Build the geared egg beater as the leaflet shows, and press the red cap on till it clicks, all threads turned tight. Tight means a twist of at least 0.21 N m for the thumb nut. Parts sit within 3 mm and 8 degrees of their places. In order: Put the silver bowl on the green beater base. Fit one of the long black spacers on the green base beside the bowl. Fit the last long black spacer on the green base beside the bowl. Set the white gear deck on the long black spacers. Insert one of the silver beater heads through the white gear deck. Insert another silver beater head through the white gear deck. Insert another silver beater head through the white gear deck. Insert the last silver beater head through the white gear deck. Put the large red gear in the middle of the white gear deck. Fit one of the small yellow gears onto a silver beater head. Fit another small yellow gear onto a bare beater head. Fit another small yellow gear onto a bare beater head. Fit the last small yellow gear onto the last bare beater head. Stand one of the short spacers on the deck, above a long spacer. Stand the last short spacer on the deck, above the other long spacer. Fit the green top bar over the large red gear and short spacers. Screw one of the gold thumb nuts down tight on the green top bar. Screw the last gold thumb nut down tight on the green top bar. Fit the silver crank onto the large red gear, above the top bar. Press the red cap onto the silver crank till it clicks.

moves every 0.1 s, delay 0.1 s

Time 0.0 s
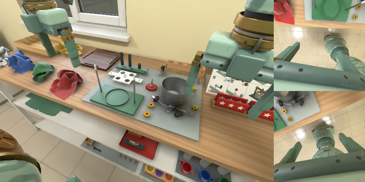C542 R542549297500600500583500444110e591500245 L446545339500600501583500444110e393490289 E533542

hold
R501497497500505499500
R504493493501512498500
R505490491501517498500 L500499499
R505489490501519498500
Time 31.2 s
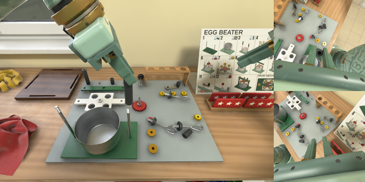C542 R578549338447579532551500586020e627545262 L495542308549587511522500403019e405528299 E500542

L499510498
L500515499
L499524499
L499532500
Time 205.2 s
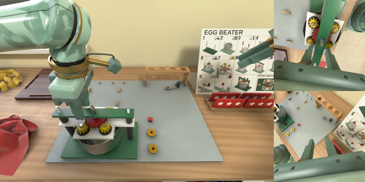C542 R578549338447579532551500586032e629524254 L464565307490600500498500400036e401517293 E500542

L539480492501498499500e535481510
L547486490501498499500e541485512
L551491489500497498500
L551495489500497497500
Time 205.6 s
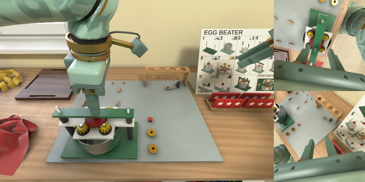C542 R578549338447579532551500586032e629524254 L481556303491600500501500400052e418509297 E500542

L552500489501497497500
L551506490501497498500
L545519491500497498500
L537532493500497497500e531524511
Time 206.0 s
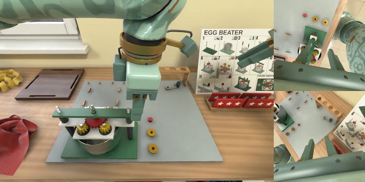C542 R578549338447579532552500586032e629524254 L503558299493600500506500400052e437509300 E500542

Re500498500 L523543495501497496500e517534513
L511550498501497497500e506538512
L504551499501497497500
L501553499500497497500
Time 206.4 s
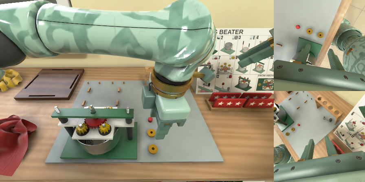C542 R578549338447579532551500586032e629523254 L512577297497600500511500401052e443524304 E500542

L500553500500498497500
L499549500500498498500
L499529499
L500509499
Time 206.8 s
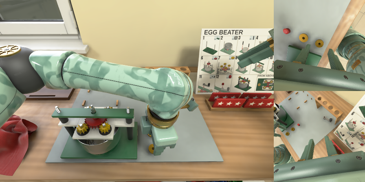C542 R578549338447579532551500586032e629523254 L512598297499600500515500401052e442538306 E500542

hold
hold
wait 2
L499499500
hold
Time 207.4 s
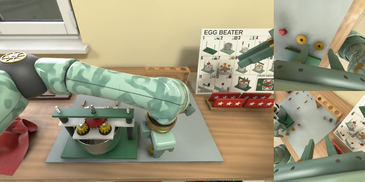C542 R578549338447579532551500586032e629523254 L512599297500600500515500401052e441538306 E500542

hold
hold
L501508500
L502515500e501516500
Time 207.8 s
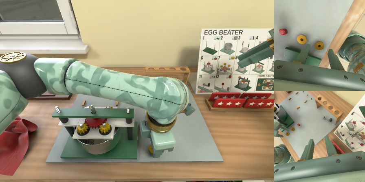C542 R578549338447579532551500586032e629523254 L512600297500600500515500401052e442539306 E500542

L501516500
L500513500
L500509500501500500500
L500505499
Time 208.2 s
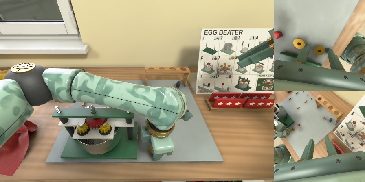C542 R578549338447579532551500586032e629523254 L513606297500600500515500401052e442544306 E500542

L500502499
hold
L500500500500500499460
L500500499500500500460
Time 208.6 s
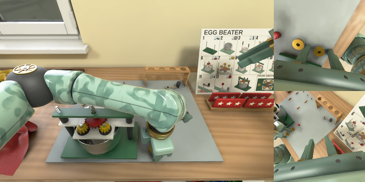C542 R578549338447579532551500586032e629523254 L513607297500600501515501401051e442545306 E500542

L499499499500500500460
L500499500500500500490
L500499500500500500490
L500499499500500500490
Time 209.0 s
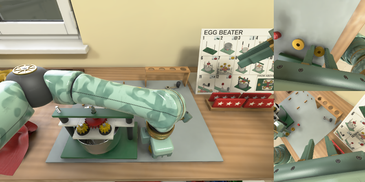C542 R578549338447579532551500586032e629523254 L513607297500600500515500401029e442545306 E500542

hold
hold
L499500500
hold
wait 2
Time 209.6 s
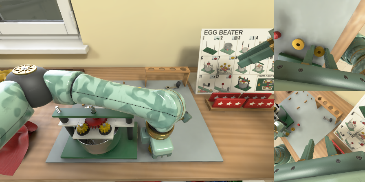C542 R578549338447579532551500586032e629523254 L513607297500600500515500401029e442545306 E500542

L500490499
L500480499
L499471501500499500500
L497465502
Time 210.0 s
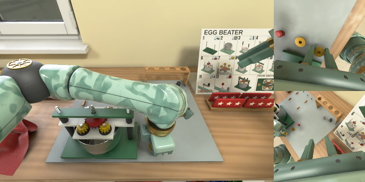C542 R578549338447579532551500586032e629523254 L512600297500600500515500401029e441539306 E500542

L495457502500498500500
L494452502e494465496
L494450503500498501500e493467495
L494451504500498501500
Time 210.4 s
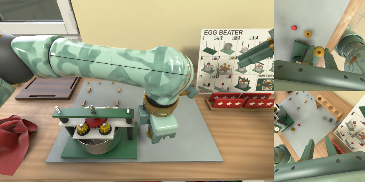C542 R578549338447579532551500586032e629523254 L510580299500600501518501402029e439524305 E500542

L493451504500498500500
L491452505500498500500
L485460509500498500500
L478472514500498501500
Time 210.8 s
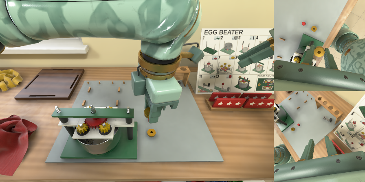C542 R578548338447579532551500586032e629523254 L506559302501600501521501402029e434510301 E500542

L477491516500498501500
L480506513
L488508507
L496503502
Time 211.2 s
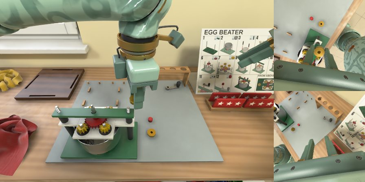C542 R578548338447579532551500586032e629523254 L498559307500600500522500403029e427511300 E500542

hold
hold
L494503499500500499500
L488507497500500498500
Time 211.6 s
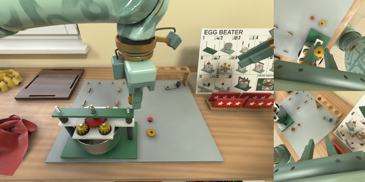C542 R578548338447579532551500586032e629523254 L497560307500600501522501403029e426512300 E500542

L490508497
L495508498
L499510499e497510503
L500511499e497513504
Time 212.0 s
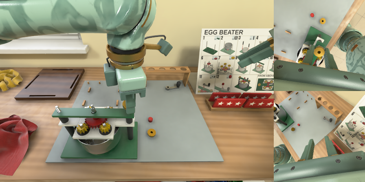C542 R578548338447579532551500586032e629523254 L494563307501600501522501403029e422515301 E500542

L500510499e498510503
L500508499
hold
hold
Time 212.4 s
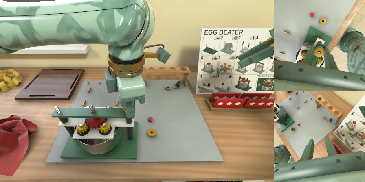C542 R578548338447579532551500586032e629523254 L494567307501600501522501403029e422518302 E500542

hold
L501500499499522500500
L501500499499544500500
L501500499500552500500
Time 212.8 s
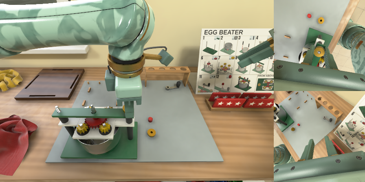C542 R578548338447579532551500586032e629523254 L494567307501600500491500400029e422522303 E500542

L501500499500553500500e504526506
L501500500500553501500
L502500500500553501500
L502500501500553500500e504514502
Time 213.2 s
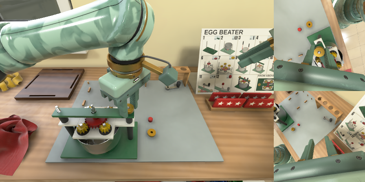C542 R578548338447579532551500586032e629523254 L494567306501600500423501436028e424531305 E500542

L502500501500553500500e503507501
L502500501501554501500e500501500
L503499501501554501500e503503501
L503499501501553501500e502504501
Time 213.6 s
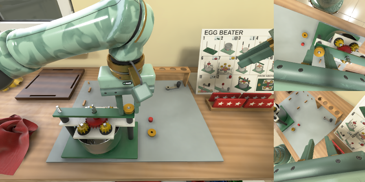C542 R579548338447579532551500586032e630523254 L493567306501600500401501510028e425533305 E500542

L504499501500553500500e500501500
L504499501500554500500e501500500
L504499501501554500500e501500500
L505499501501553500500e503502501
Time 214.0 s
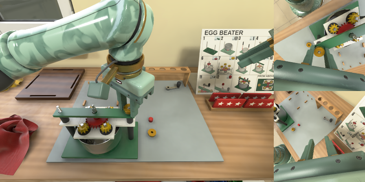C542 R579549338447579532551500586032e630523254 L493568307501600500438501578028e425533305 E500542

L505499501500553501500e503501501
L505499500500554501500e501499500
L505499500500554500500e501501500
L505499500500553500500e503509501
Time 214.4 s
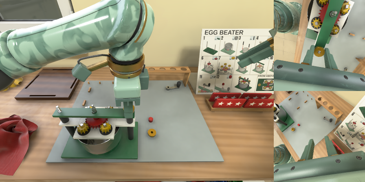C542 R579548338447579532551500586032e630523254 L493568307501600500512500599028e425533305 E500542

L506499499500553500500e507518502
L506498499500553500500e509522503
L506499499500550499510e509520502
L506499499500531499500e506513501
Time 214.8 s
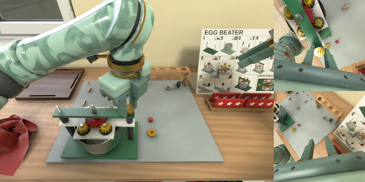C542 R579548338447579532551500586032e630523254 L493567307501600500577499563030e427540306 E500542

L505499499500512499500
L501500499
hold
hold
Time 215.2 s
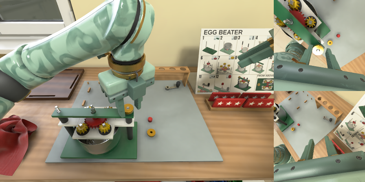C542 R578549338447579532551500586032e629523254 L494568307501600500584499555038e428542306 E500542

hold
L500499499500478499500
L500500499500456499500
L499500499500448499500
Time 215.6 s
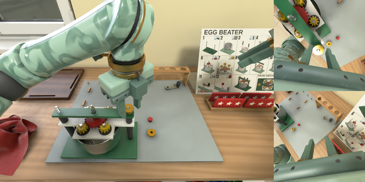C542 R578549338447579532551500586032e629523254 L494568307502600501562499578038e427538306 E500542

L499499499500448499500
L499499500500448499500e494480497
L499500500500448499500
L499500499500448499500
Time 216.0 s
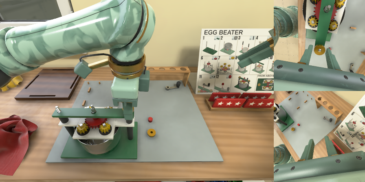C542 R578549338447579532551500586032e629523254 L494568307501600501488499599038e424529304 E500542

L499499499500449499500
L499499499500449499500
L499499499500448499500
L499499499500448499500
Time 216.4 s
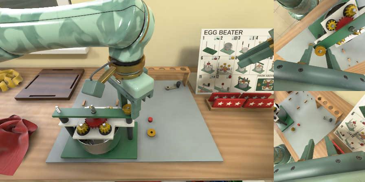C542 R578549338447579532551500586032e629523254 L494568307501600500421501562038e422519302 E500542

L500500500500448499500
L500500500500448499500
L499499499501448499500
L499499499501448499500
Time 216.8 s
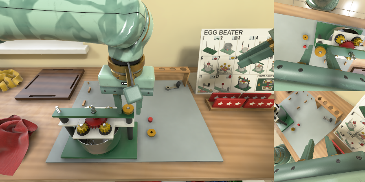C542 R578549338447579532551500586032e629523254 L494568307502600501401502488038e422509298 E500542

L499499499500448499500
L499499499500448500500
L500499499500448500500
L500500499500448499500
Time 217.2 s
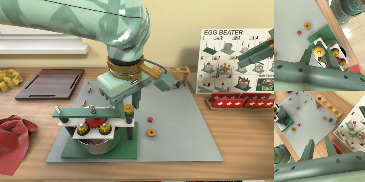C542 R578549338447579532551500586032e629523254 L494568307501600501439501421038e424499293 E500542

L499500499500448499500
L499499500500448500500
L500499500501448500500
L500499500501448499500e504490492
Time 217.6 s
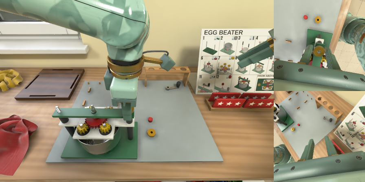C542 R578549338447579532551500586032e629523254 L494568307501600501513500401038e428490287 E500542

L500499499501448499500e499499499
L499500500500448499500e499501501
L499500499500448499500e499501501
L500500499500448500500e499502501
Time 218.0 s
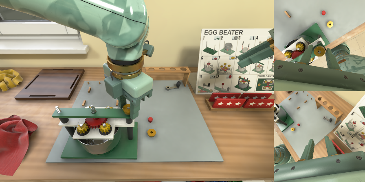C542 R578549338447579532551500586032e629523254 L494568307502600500579499439038e427490287 E500542

L500499499501452500500e500500500
L500499500501470500500
L500499499500489499500
hold
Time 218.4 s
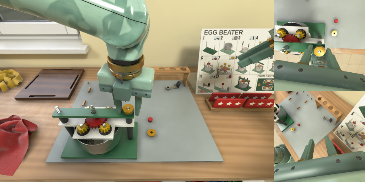C542 R578549338447579532551500586032e629523254 L494568307502600501598498482038e428489287 E500542

L499500500500500500480
hold
hold
hold
hold
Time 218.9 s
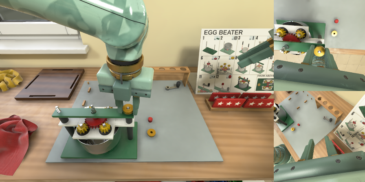C542 R578549338447579532551500586032e629523254 L494568307502600500598498482029e428489287 E500542

hold
L500499499500522500500
L500499499500544501500
L501499499500553501500
L501499499500553501500
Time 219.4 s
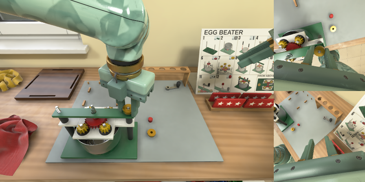C542 R578549338447579532551500586032e629523254 L494568307502600501576499435029e425496291 E500542

L501499499499553501500
L502499499499553501500
L502499499500552500500
L502499499500552500500
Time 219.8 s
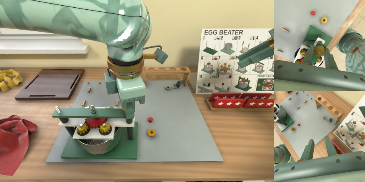C542 R578549338447579532551500586032e629523254 L494568307501600501508501400029e422506297 E500542

L502499499500553500500
L503499499500553500500
L503499499499553500500
L503499499499553500500
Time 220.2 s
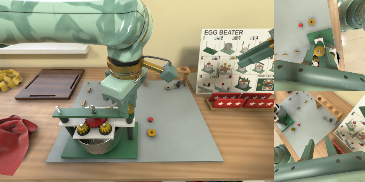C542 R578549338447579532551500586032e629523254 L494568307501600501435501424029e422516301 E500542

L503498499500553500500
L503498499500552500500
L503498499500552501500e506526507
L503498499500553501500
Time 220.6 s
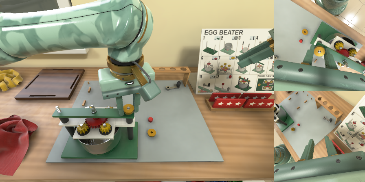C542 R578548338447579532551500586032e629523254 L493568307501600501400501492029e423526304 E500542

L504498499500553500500
L504498499500553500500e507517503
L503498499500553500500e504508501
L503498499500553501500e502501500
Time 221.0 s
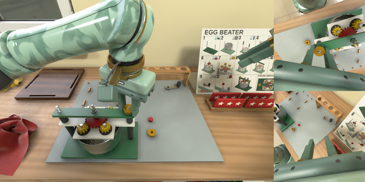C542 R578548338447579532551500586032e629523254 L494568307502600501425501566029e425534305 E500542

L503498499500552501500e501499500
L503498499500552501500e501498500
L503498499500553501500e501498500
L503498499500553501500
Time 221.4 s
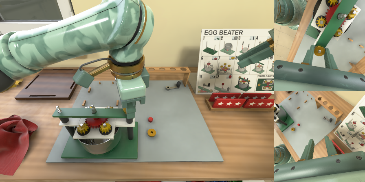C542 R578549338447579532551500586032e629523254 L494568307501600501493499600029e425534305 E500542

L502498499500553501500
L502498500500553500500
L503498500500552500500
L503497501501549500510
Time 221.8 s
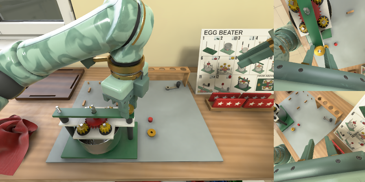C542 R578549338447579532551500586032e629523254 L494568307501600500566499576028e427541306 E500542

L503497501501531500500
L503499500500511500500
hold
L500500499
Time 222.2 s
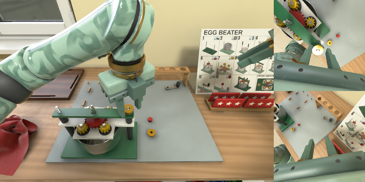C542 R578549338447579532551500586032e629523254 L494568307501600501584498554039e429543306 E500542

hold
hold
hold
L500500499500478499500
L499500499500456499500
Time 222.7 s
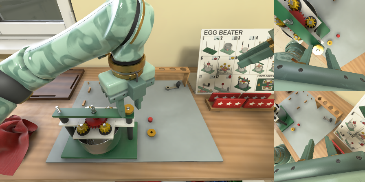C542 R578549338447579532551500586032e629523254 L494568307502600501576498565038e428542306 E500542

L499499499500449499500
L499499499499448499500
L499499500499448499500e493481498
L500499500500448499500
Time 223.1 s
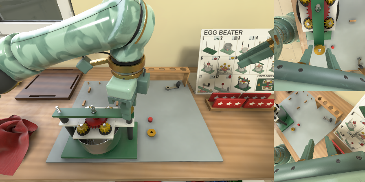C542 R578549338447579532551500586032e629523254 L494568307501600500508500600038e425533305 E500542

L499500499500448499500
L499499499501448499500
L499499499500448499500
L499499499500448499500
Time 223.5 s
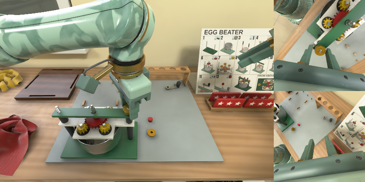C542 R578548338447579532551500586032e629523254 L494567307502600501435501576038e422522303 E500542

L499500500500448499500
L499500499500448499500
L500499499500448499500
L500499499500448500500
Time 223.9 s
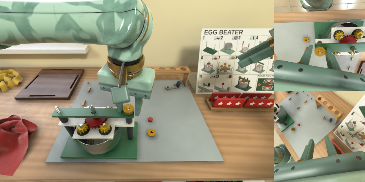C542 R578548338447579532551500586032e629523254 L494568307502600500400502507038e422512300 E500542

L499499499500448500500
L499499500501448499500
L499499500501448499500
L499500499500448499500
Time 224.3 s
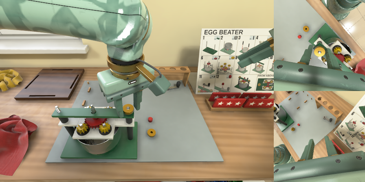C542 R578548338447579532551500586032e629523254 L494567307502600501424502435038e423502295 E500542

L500500499500448499500
L500499499500448500500
L499499499500448500500
L499499499500448499500
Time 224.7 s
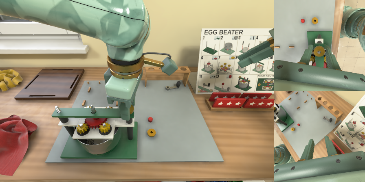C542 R578548338447579532551500586032e629523254 L494568307502600500493500400038e426493290 E500542

L500499500501448499500e506487491
L500499500501448500500e502497498
L500500499500448500500e500501501
L499500499500448499500e500499499
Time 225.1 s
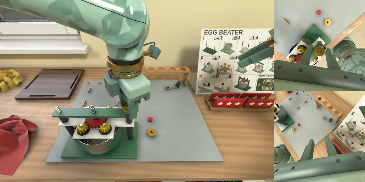C542 R578549338447579532551500586032e629523254 L494568307501600500566499425038e428490287 E500542

L499499500501448499500e501497498
L500499499501451499500e500500500
L500500499500470500500
L500500500500490500500
